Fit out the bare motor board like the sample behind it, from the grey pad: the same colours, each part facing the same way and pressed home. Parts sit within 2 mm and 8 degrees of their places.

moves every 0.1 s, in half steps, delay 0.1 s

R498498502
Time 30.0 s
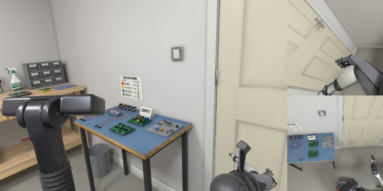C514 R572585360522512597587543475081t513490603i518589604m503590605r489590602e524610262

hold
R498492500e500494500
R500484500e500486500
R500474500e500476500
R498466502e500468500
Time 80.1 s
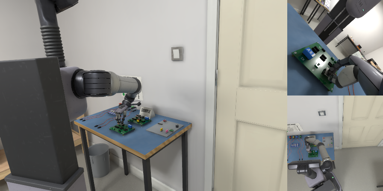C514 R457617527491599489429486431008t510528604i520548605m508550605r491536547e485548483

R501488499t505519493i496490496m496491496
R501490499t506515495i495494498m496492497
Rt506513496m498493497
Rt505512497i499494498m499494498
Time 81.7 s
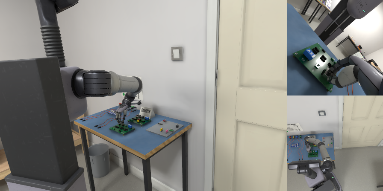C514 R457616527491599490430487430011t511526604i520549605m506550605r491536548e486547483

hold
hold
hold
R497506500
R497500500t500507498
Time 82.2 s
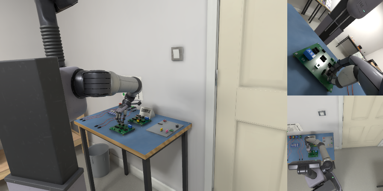C514 R457616527491599490430487430011t511526604i520549605m506551605r491536547e486547483

R497496500
R499494499
hold
R499496499
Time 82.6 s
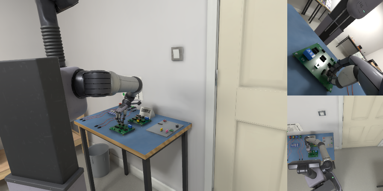C514 R457615527491599490430487430011t510526604i520549605m506551605r491536547e487547483

hold
hold
R497498497500510503500
R497498497501518504500
R497502497500516503500
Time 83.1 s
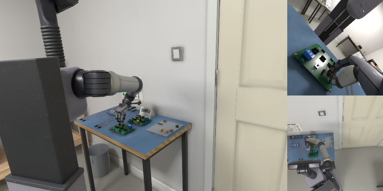C514 R457615527490599490429486431011t510526604i520548605m506551605r491536547e487546483

R499504499
R497508500
R497508500
R499512499
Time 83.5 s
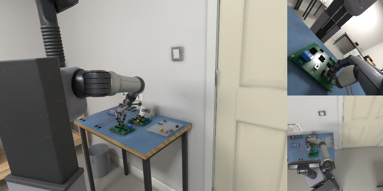C514 R457616527488599491424485436011t510526604i520548605m506551605r491536547e489547481

R499514499
R499514499500500500500
Rt501508498i500497499r500500501
hold
hold
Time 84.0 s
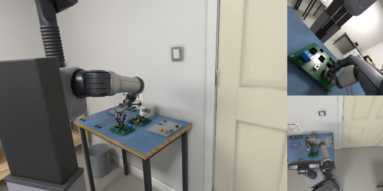C514 R457616526488599491424485437011t510526604i520548605m506550605r491536548e489547482

R499508499
R499502499
R499498499
R499494499
hold
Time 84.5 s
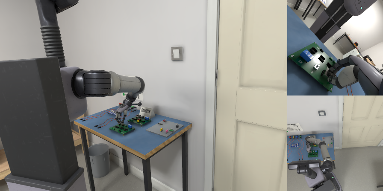C514 R457616526488599491424485437011t510526604i520548605m506551605r491536548e489547481

hold
hold
hold
R500498500501504501500
R500498500503508503500
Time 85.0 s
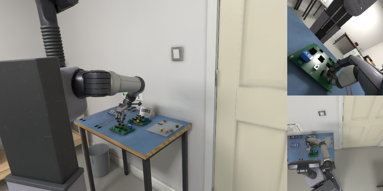C514 R457615526488599491424485437011t510526604i520549605m506551605r491536548e490546481

R500502500503508503500
R499506499
R499508499
R499508499
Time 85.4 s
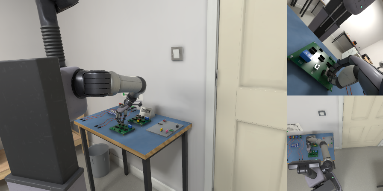C514 R457616527486599493422485439011t510526604i520549605m506551605r491536548e491547480

R499508499
R499508499
hold
R499506499
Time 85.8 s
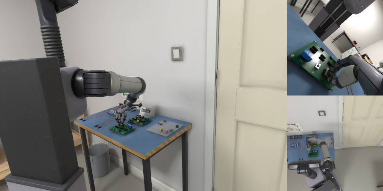C514 R457617527486599493422485440011t510526604i520548605m506551605r491536548e491547480

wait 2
R499500499
R499492499
R499488499
R499486499
